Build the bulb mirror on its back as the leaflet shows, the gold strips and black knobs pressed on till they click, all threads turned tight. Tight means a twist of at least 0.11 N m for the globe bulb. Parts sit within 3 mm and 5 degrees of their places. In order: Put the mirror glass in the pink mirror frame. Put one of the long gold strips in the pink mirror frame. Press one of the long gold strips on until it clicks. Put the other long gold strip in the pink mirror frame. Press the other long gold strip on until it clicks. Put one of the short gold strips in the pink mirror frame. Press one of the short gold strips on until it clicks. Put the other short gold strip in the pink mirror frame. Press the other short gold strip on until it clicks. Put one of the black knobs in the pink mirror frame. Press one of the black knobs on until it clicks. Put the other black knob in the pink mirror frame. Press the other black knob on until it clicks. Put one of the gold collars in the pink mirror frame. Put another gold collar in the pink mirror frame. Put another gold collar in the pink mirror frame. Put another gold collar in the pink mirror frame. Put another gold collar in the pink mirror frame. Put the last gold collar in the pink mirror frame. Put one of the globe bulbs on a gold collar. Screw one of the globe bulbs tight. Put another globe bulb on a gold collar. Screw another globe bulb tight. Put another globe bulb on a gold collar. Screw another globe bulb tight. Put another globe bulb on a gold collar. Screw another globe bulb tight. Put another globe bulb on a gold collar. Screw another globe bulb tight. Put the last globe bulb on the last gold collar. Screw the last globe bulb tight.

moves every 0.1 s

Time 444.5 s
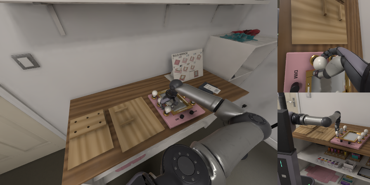C542 R550627349547588489418548531050t513508604i520571605m505571605r492534555e590571288 E460543

R500500494500426500500
R501499495500426501500
R502499495500426501500
R502499496500426501500
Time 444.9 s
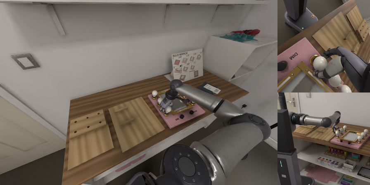C542 R550627348539588527421547460050t513508604i520571605m505571605r492534555e590572287 E460543

R503500497500426500500
R504500498500426500500
R504500499500426500500
R504499500500431500500t500505500i500492500m500495500
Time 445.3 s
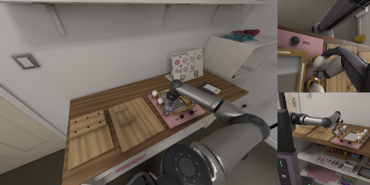C542 R551627348506588547476547415050t513508604i520571605m505571605r492534555e590572288 E460543

R503499500500440500500i500490500
R502499500500456500500t500505500i500495500m500495500
Rt500504500i500501500m500495500
R499499500500502500500t500499500m500497500e499496501
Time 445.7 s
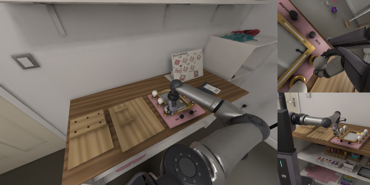C542 R551627348480588543525547415042t513512605i520566606m505566606r492534555e590572288 E460543

R496500499500532500500t500506499i499495499m500497499r500500499
R494500499500555500500t500513498i499491499m500494498r500500498
R493500500500568500500t501518497i499489498m500491497r500500497
R493500501500572500500t501514498i499492499m500493498
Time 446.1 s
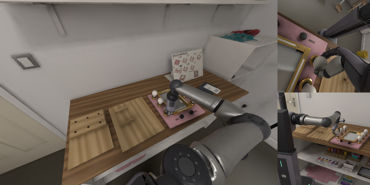C542 R550628348502588547484547413039t512513604i520565605m505565605r492534554e590572288 E460543

R494500502500574500500t501511499i499494499m500495499r500500498
R494499503500574500500t501513498i499493499m500494498r500500498
R495499504500574500500i499492499r500500498
R496500504500574500500t502516497i499491499m499492498r500500498
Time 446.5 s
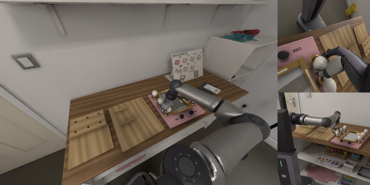C542 R550628349537588531426547453039t512513604i520565605m506565605r492534551e590572288 E460543

R497500505500575500500r500500498
R498500505500575500500r500500498
R499500505500575500500r500501498
R500500505500574500500
